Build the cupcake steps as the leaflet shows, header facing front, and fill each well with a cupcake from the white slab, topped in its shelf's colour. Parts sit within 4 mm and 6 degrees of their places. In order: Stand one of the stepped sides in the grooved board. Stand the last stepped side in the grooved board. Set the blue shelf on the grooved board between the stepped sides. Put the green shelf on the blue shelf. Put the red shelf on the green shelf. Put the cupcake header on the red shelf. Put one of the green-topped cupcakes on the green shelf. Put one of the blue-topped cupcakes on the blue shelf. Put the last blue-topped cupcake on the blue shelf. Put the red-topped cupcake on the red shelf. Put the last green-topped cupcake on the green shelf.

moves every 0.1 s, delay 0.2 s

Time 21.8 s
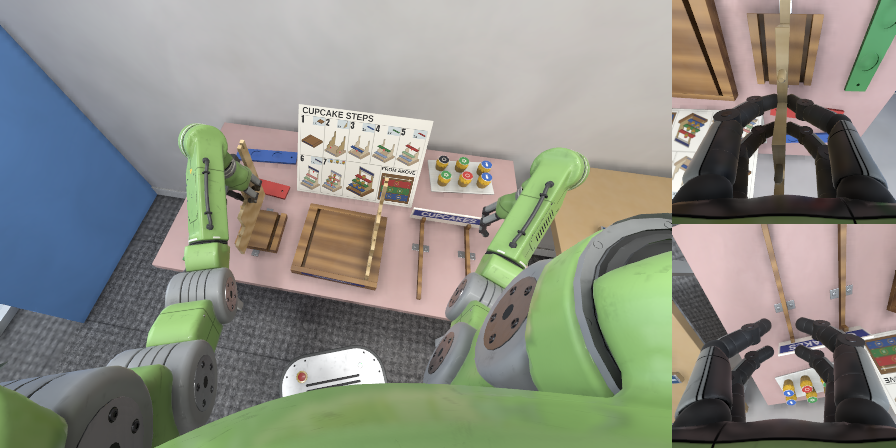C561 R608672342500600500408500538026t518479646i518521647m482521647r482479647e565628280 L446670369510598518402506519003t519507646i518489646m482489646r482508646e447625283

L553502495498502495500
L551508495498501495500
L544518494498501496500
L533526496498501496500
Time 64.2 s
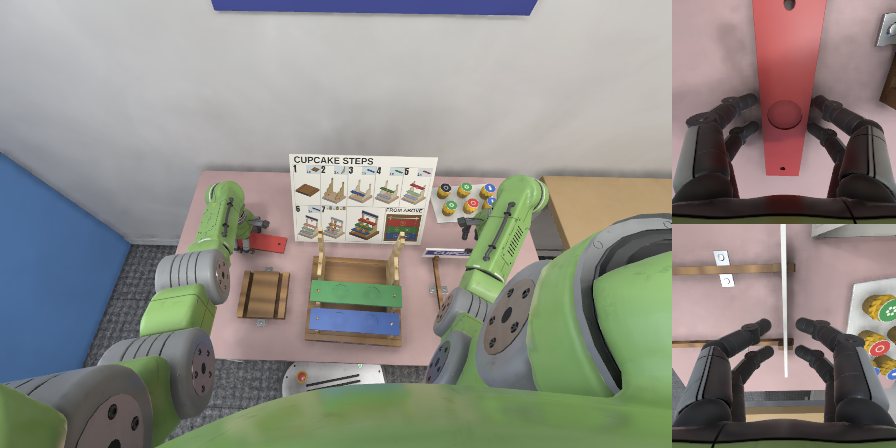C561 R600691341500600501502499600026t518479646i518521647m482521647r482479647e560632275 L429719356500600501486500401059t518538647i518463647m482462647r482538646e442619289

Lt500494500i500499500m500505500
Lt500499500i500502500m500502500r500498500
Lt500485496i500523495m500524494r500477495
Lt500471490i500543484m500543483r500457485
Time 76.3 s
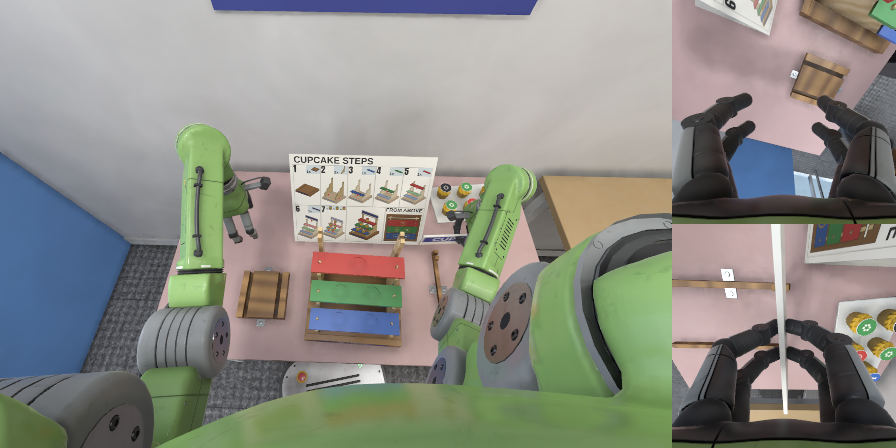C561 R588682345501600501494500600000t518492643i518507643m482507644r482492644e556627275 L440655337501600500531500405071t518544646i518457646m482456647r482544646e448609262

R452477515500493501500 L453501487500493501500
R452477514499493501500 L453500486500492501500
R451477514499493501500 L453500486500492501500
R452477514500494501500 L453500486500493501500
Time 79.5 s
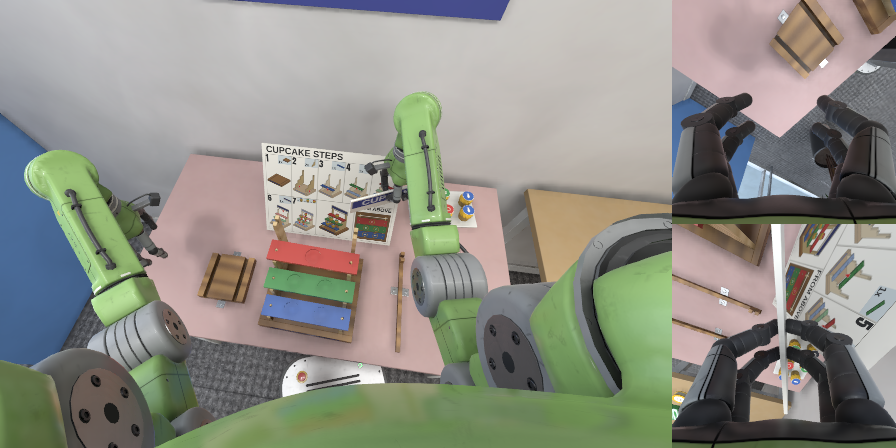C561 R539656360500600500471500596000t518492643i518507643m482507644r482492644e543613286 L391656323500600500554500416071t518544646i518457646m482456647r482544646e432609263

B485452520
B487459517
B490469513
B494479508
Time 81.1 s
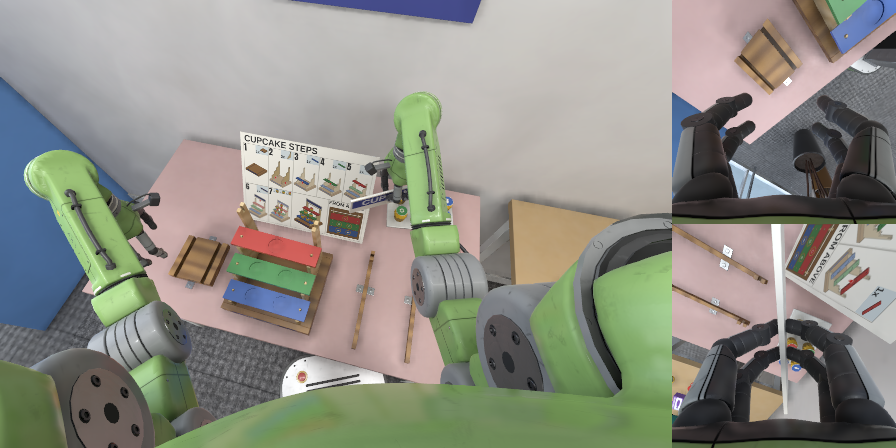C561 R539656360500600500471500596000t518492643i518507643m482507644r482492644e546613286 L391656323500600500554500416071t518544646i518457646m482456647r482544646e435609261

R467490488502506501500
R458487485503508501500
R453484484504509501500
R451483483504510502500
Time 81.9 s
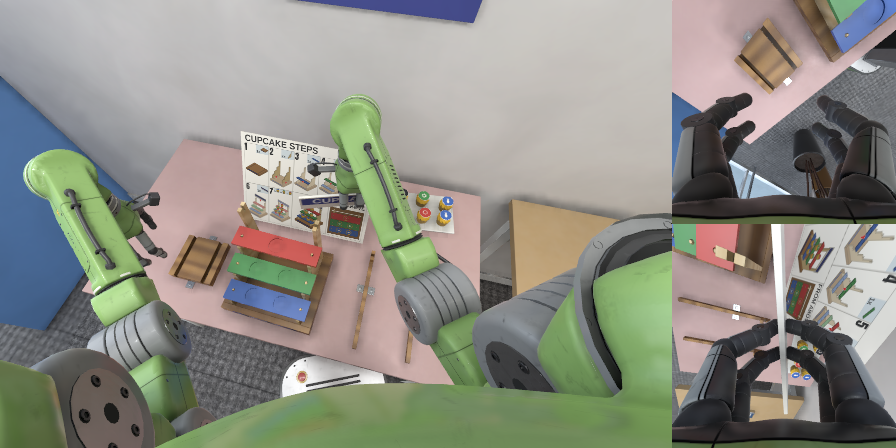C561 R504644349500599511496489599000t518492643i518507643m482507644r482492644e538608277 L391656323500600500554500416071t518544646i518457646m482456647r482544646e435609262

R451482483505511501500e480493502
R451484483504511500500e477491505
R451487484504511500500
R452492487504510500500
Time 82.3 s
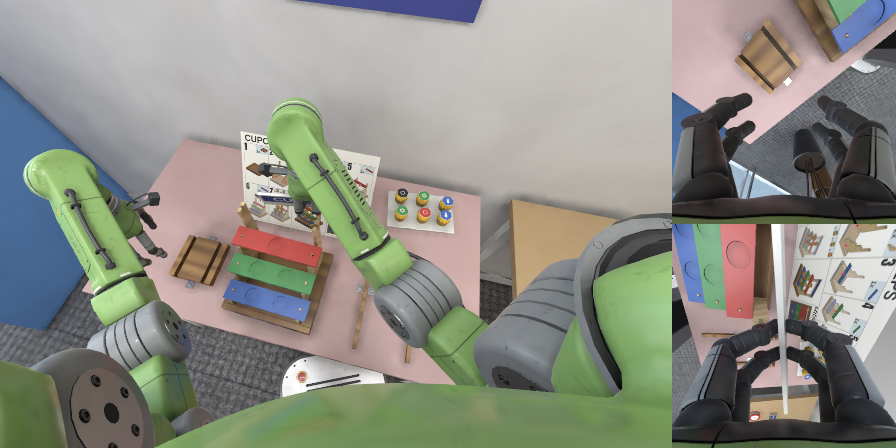C561 R482637341502598518512482598000t518492643i518507643m482507644r482492644e529605278 L391656323500600500554500416071t518544646i518457646m482456647r482544646e435609262

R461502493503508501500
R473511500502506501500
R488518505502504501500
R499519508
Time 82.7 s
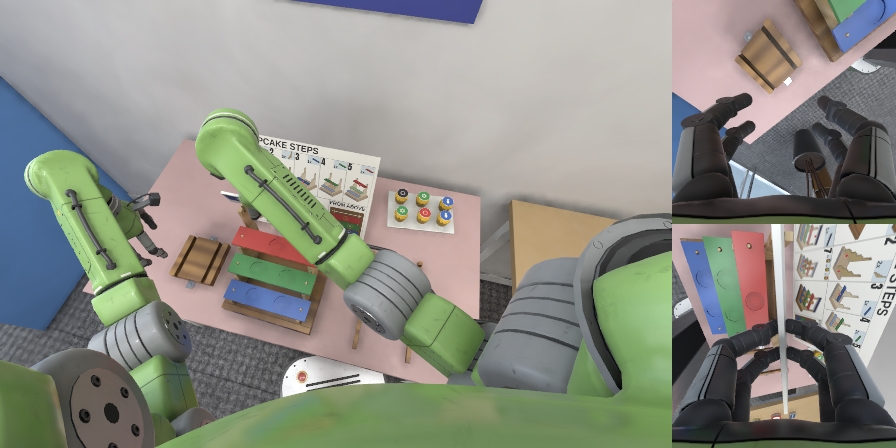C561 R464639339506597522526477594000t518492643i518507643m482507644r482492644e519602280 L391656323500600500554500416071t518544646i518457646m482456647r482544646e435609262

R504512505501500501500t500526483r500541466
R503503501
hold
hold
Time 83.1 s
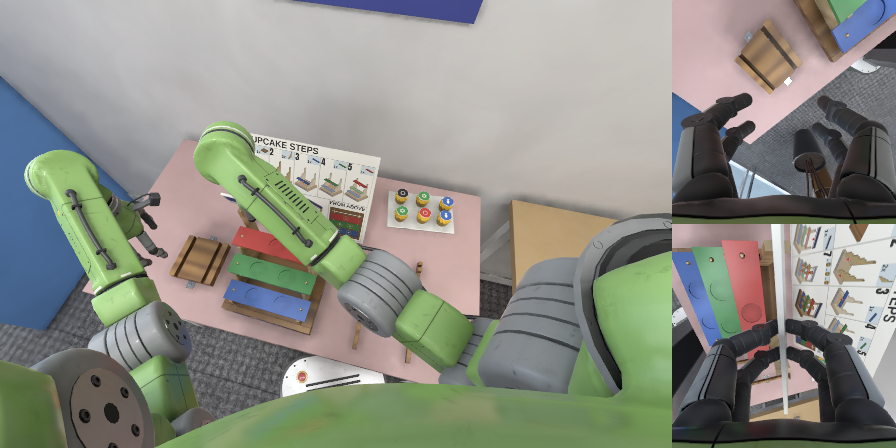C561 R464643341505597523526477594000t518492643i518507643m482507644r482492644e518605280 L391656323500600500554500416071t518544646i518457646m482456647r482544646e435609261

hold
hold
hold
hold
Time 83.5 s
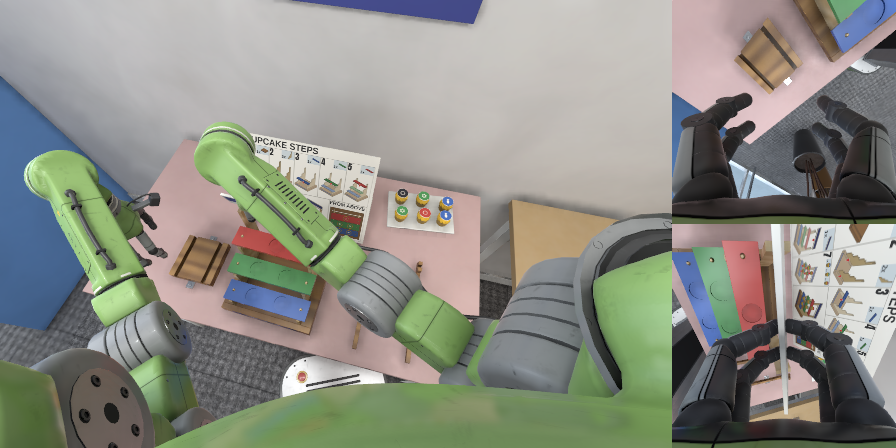C561 R464643341505597523526476594000t518492643i518507643m482507644r482492644e519605280 L391656323500600500554500416071t518544646i518457646m482456647r482544646e435609262

hold
hold
R502499499
hold
R502499499
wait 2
R503504498501501500500
R504508498501501499500
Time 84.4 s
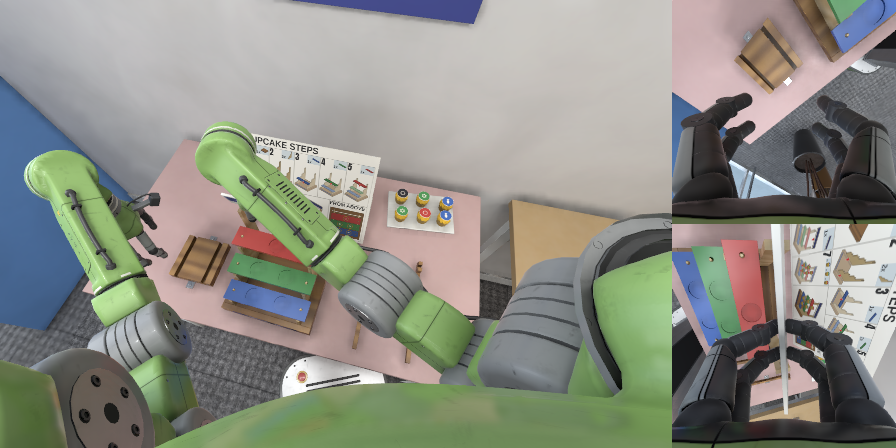C561 R464643341505597523526476594000t518492643i518507643m482507644r482492644e519605280 L391656323500600500554500416071t518544646i518457646m482456647r482544646e435609262

R503508498
R501504498
R501502498
R501500497
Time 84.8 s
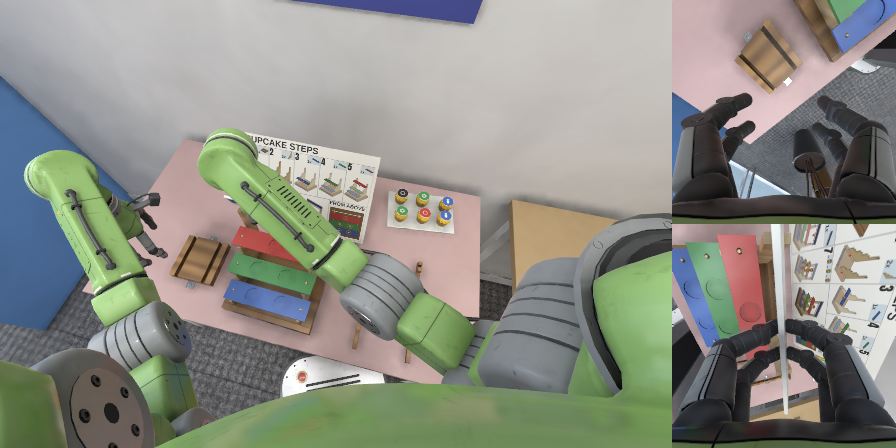C561 R465647340506597524527475593000t518492643i518507643m482507644r482492644e519607279 L391656323500600500554500416071t518544646i518457647m482456647r482544646e435609262

R500500496
R500500496499501501500
R502501501493501503500
R504502506485500504500
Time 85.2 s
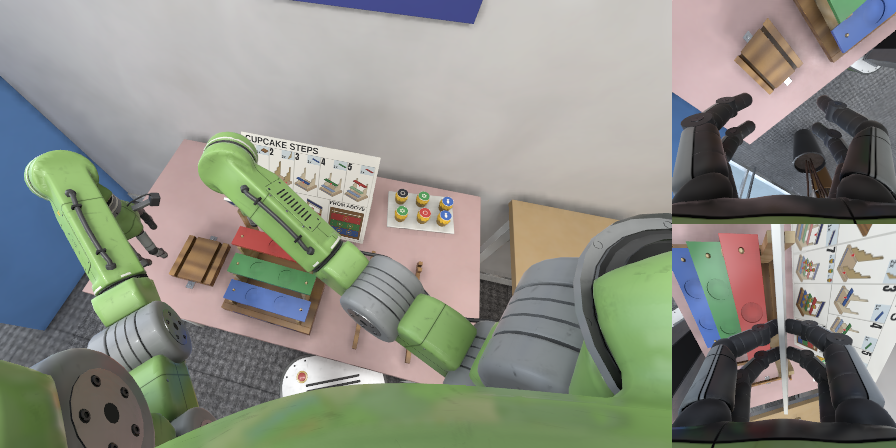C561 R464647339506597524527476593000t518492643i518507643m482507644r482492644e519607279 L391656323500600500554500416071t518544646i518457646m482456647r482544646e435609262

R504502508482500505500
R504503509483500506500
R503506505489500504500
R502507501
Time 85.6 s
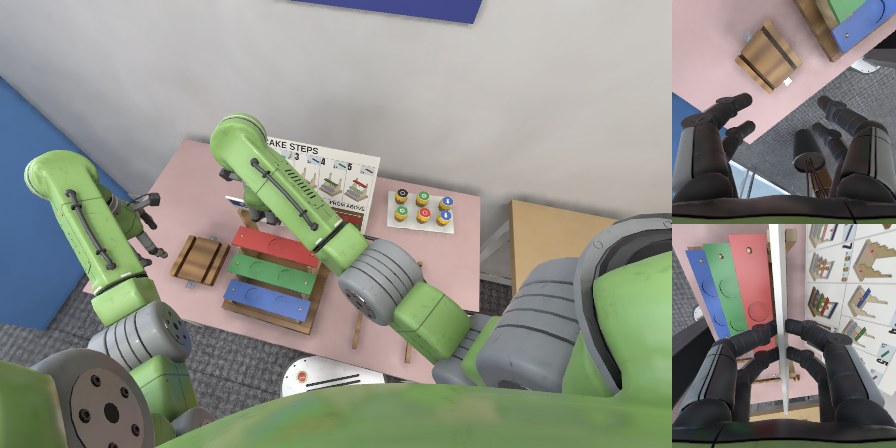C561 R465648342500600500528500596000t518491643i518507643m482507644r482492644e518601288 L391656323500600500554500416071t518544646i518457646m482456647r482544646e435609261

R502507499
R502506499
hold
R501500499
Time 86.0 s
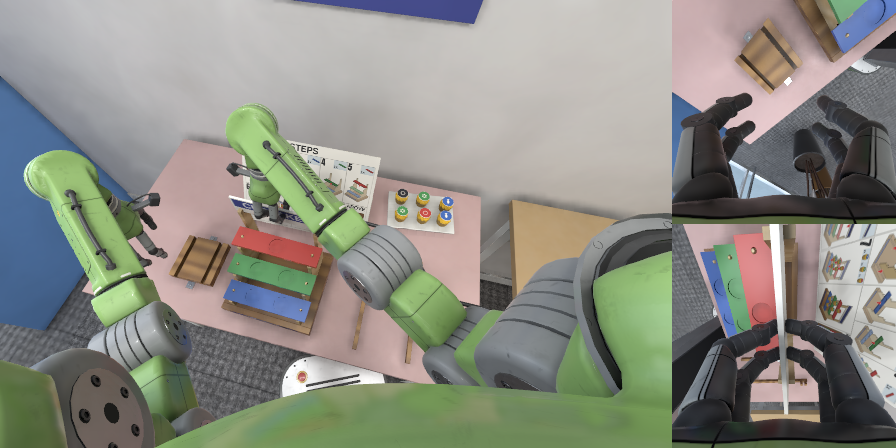C561 R466652342499600496528504596000t518492643i518507643m482507644r482492644e518602289 L391656323500600500554500416071t518544646i518457646m482456647r482544646e435609261

hold
hold
Rt500521488i500469479m500468478r500533477
Rt500507496i500488494m500488494r500513494
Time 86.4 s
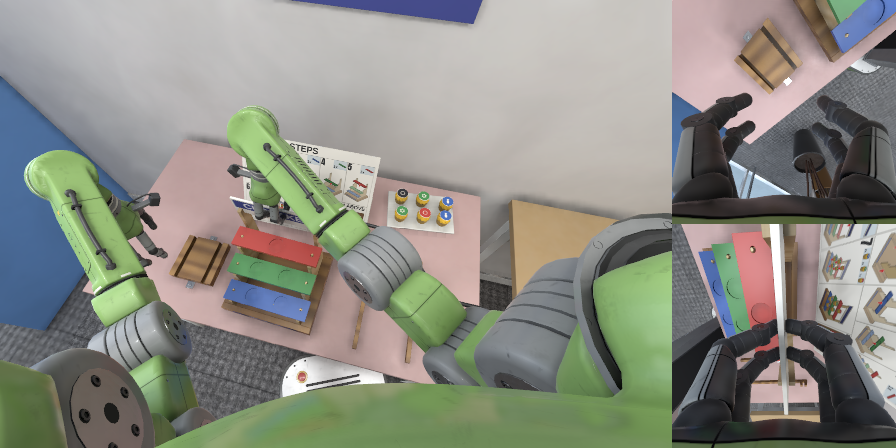C561 R465652343498600496528504596000t518492643i518507643m482507644r482492644e518602289 L391656323500600500554500416071t518544646i518457646m482456647r482544646e435609262

Rt500499500i500500501m500500501r500500501
Rt500499500i500501500m500501500r500499500
Rt500499500i500501500m500501500r500499500
Rt500499499i500501499m500501499r500499499
hold
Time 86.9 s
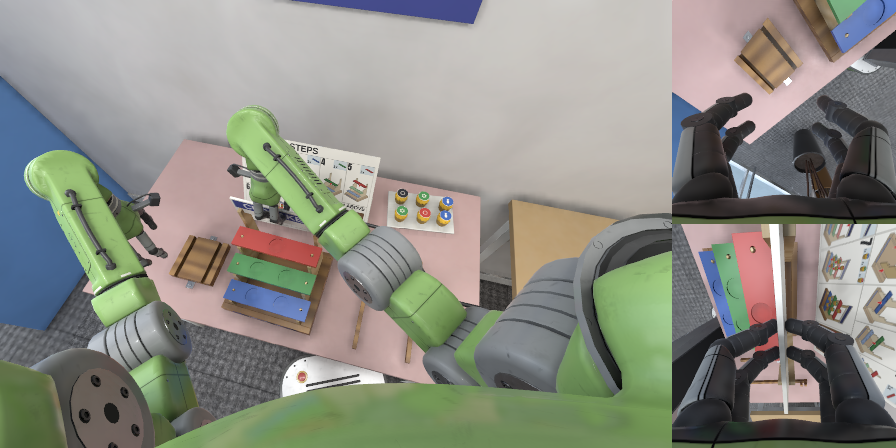C561 R465652343498600496528504596004t518489644i518509644m482510644r482490645e518602289 L391656323500600500554500416071t518544646i518457646m482456647r482544646e435609262

hold
R501498499t500498501i500502500m500502500r500498500
R501490500t500489503i500512502m500512502r500489502
R502482500t500484503i500518502m500517502r500484502
R505477501i500516502m500515502r500485502
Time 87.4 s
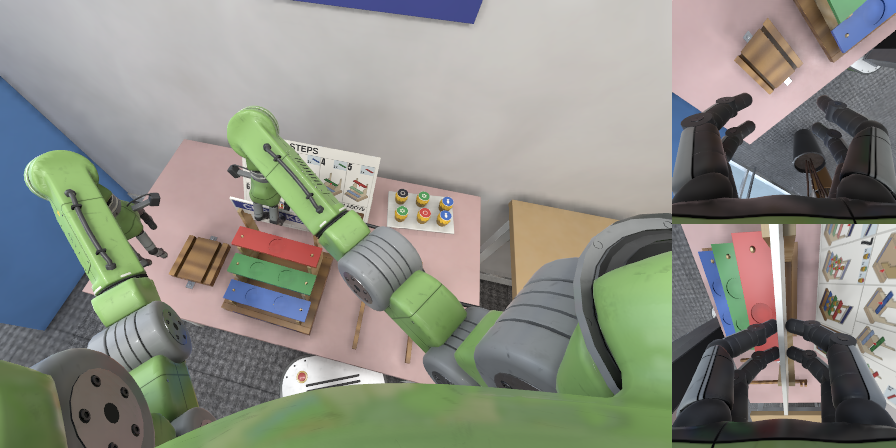C561 R466652343499600496528504596008t518487644i518511644m482511644r482488644e518601289 L391656323500600500554500416071t518544646i518457646m482456647r482544646e435609261

R511477503m500509501
R525482509t500497501i500505501m500505501
R539489513t500498500
R547495515t500499500r500499500
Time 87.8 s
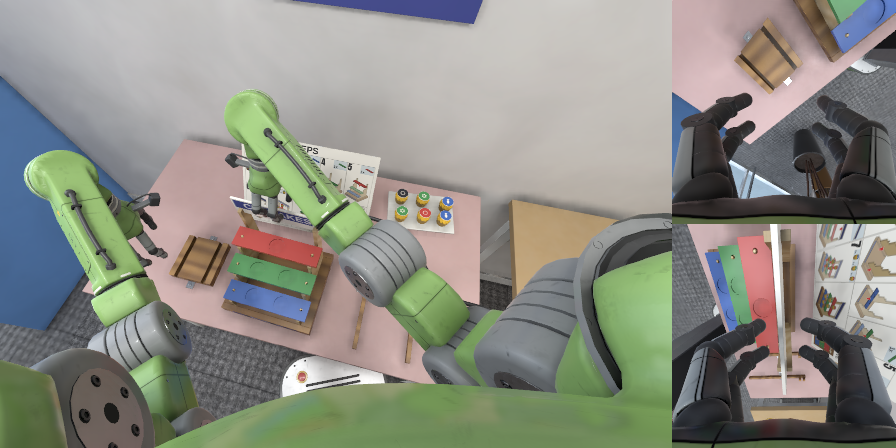C561 R469642344498600497528504596039t518472646i518528646m482527646r482472647e521596289 L391656323500600500554500416071t518544646i518457646m482456647r482544646e435609262

R550500515500499500500e519506502
R551504514500495499500
R550506513500491498500
R550508511500488498500
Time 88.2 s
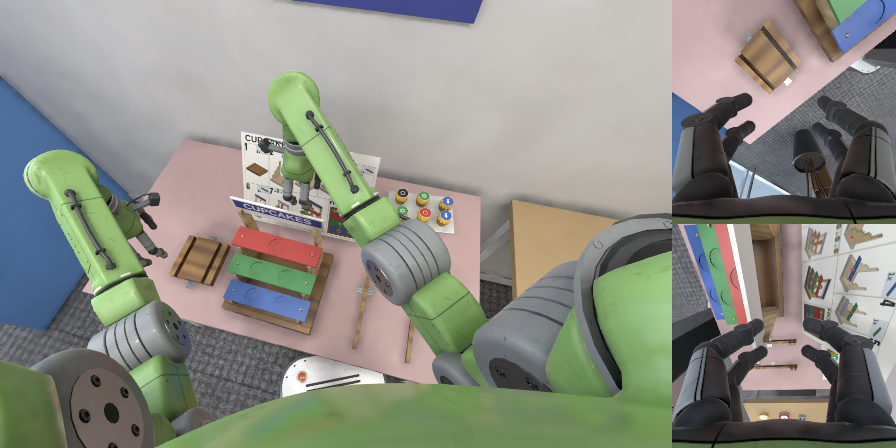C561 R491640352498600497525504597042t518471647i518529647m482529647r482471647e530597289 L391655323500600500554500416071t518544646i518457646m482456647r482544646e435609262

R550510510500486498500
R549512509501485498500
R550515508501485498500
R549518506501484498500e514514498 Le500499501
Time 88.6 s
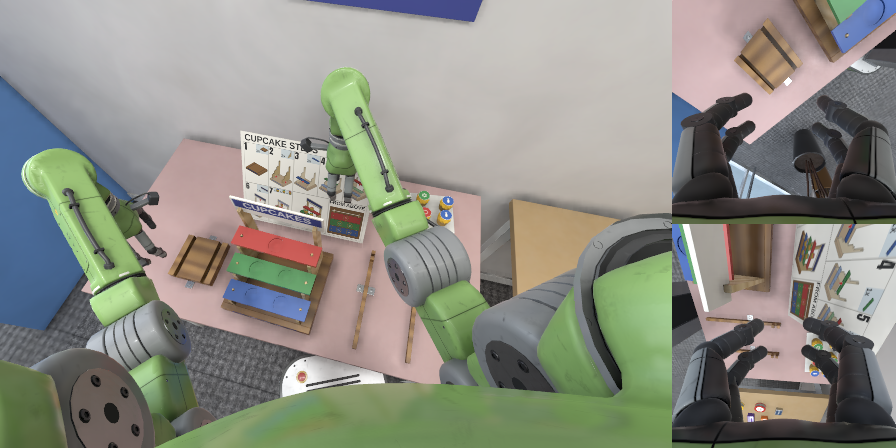C561 R511644357500600497508503600042t518471647i518529647m482529647r482471647e538602289 L391655323500600500554500416071t518544646i518457646m482456647r482544646e435609262

R547521506501484497500
R544526507501484497500
R540529509501483498500
R536534511502483498500
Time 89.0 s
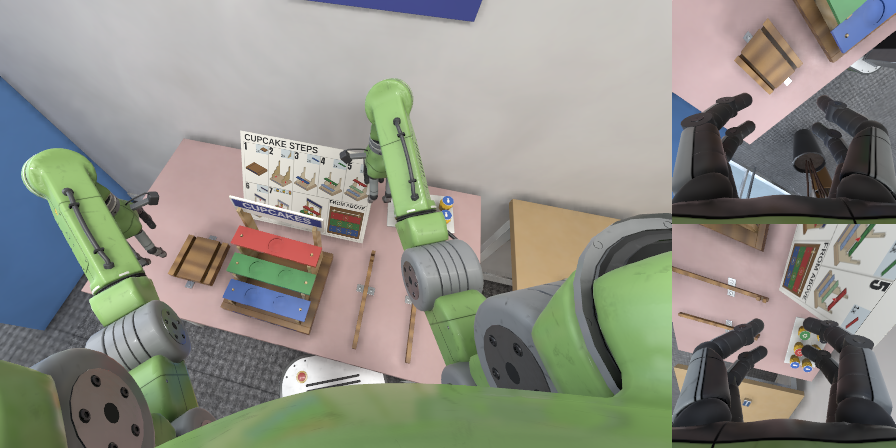C561 R531653361504600498484502599042t518471647i518529647m482529647r482471647e543610288 L391655323500600500554500416071t518544646i518457646m482456647r482544646e434608262

R533537513502483498500
R528540515502483498500
R524542517502484499500
R520543519502484499500
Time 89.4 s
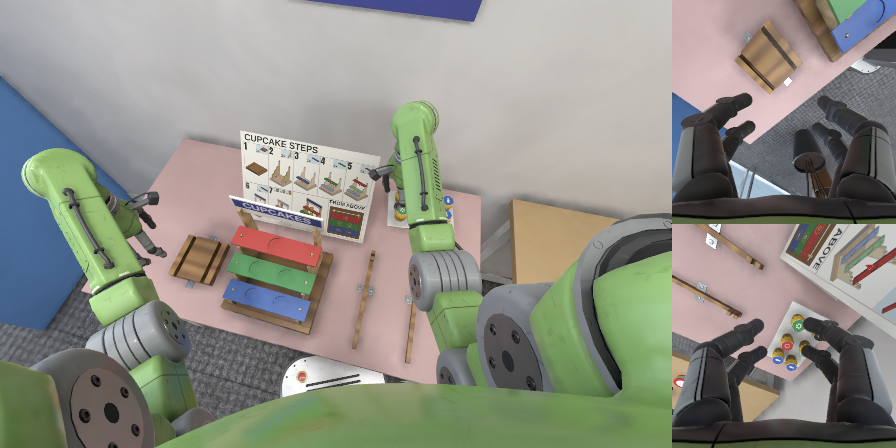C561 R547668366506600500459502591042t518471647i518529647m482529647r482471647e547620290 L391655323500600500554500416071t518544646i518457646m482456647r482544646e435608262

R516543519503485499500
R512543518503486499500
R509543515503487499500
R505535509503491499500
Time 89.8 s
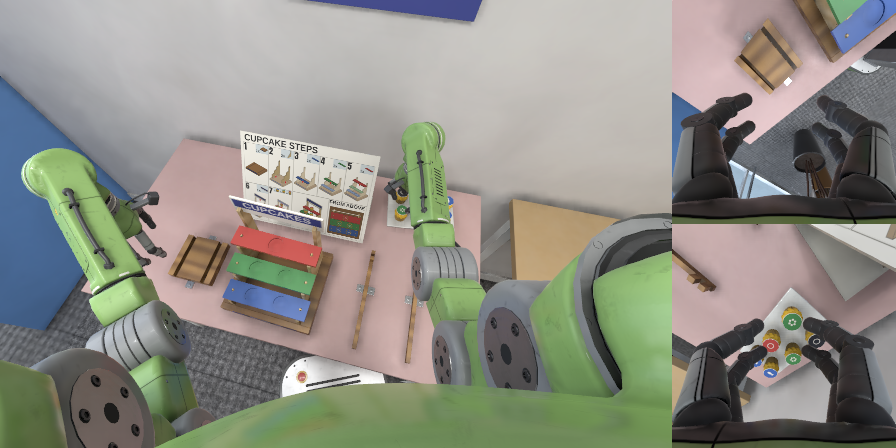C561 R555688375506600503439501579042t518471647i518529647m482529647r482471647e550624296 L391655323500600500554500416071t518544646i518457647m482456647r482544646e435608261

R502524503502495499500
R500511500
R499503499
hold
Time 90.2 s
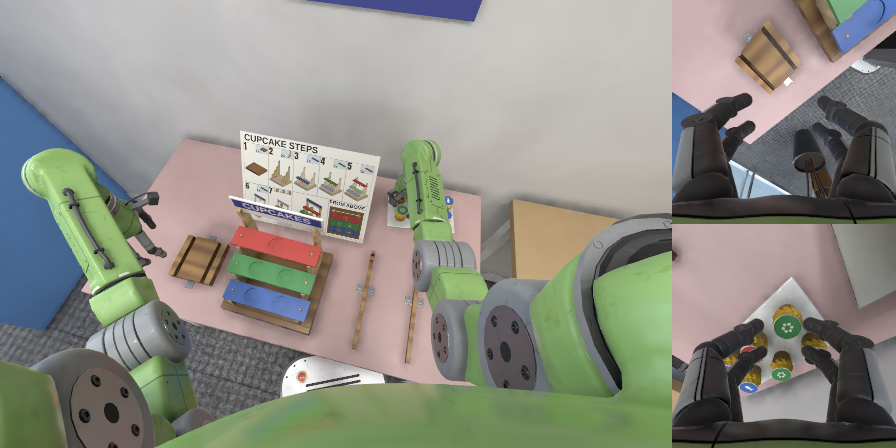C561 R558701378507600505430501572042t518471647i518529647m482529647r482471647e550626298 L391655323500600500554500416071t518544646i518457646m482456647r482544646e435608261

R499499500501500500500
hold
hold
hold
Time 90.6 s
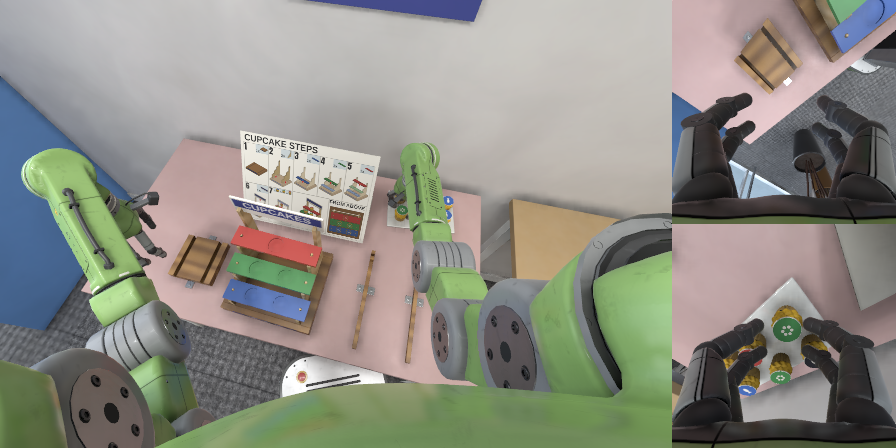C561 R557702378507600506430500572042t518471647i518529647m482529647r482471647e550626298 L391655323500600500554500416071t518544646i518457647m482456647r482544646e435608261

hold
hold
R499499499
hold
R499500499
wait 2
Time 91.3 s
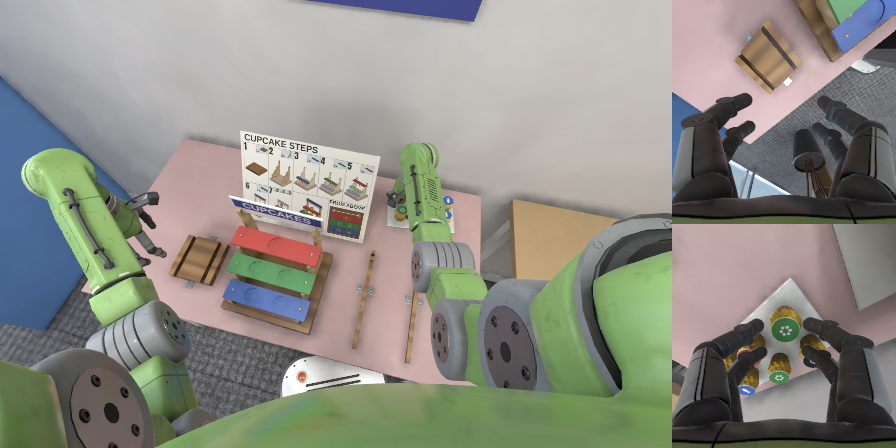C561 R557702378507600506430500572042t518471647i518529647m482529647r482471647e550626298 L391655323500600500554500416071t518544646i518457646m482456647r482544646e435608261

R500506499e500493503
R499513499500499501500
R499517499
R500519498t500503500i500497500m500497500r500503500
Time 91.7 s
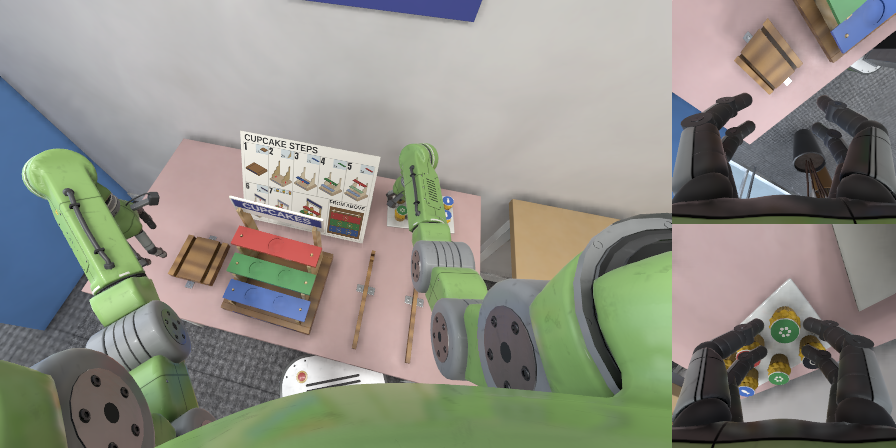C561 R557705378507600506430500572042t518471647i518529647m482529647r482471647e550626299 L391656323500600500554500416071t518544646i518457646m482456647r482544646e435609261

R500516499t500501500i500498500m500498500r500502500
R500514499t500501500i500498500m500498500
R500507499t500501500i500498500m500498500r500501500
Rr500502500
